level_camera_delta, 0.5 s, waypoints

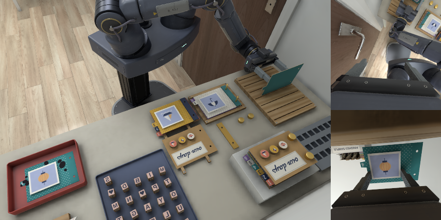R 421 566 578, 42 -3 -91, 91 1 42, 83. L 302 313 882, 0 100 0, -70 0 -71, 110. Base. Camera 668, 0 81 59, 100 -1 0

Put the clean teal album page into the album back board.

R447468484532501516490 L500500500500500500500 B500500500
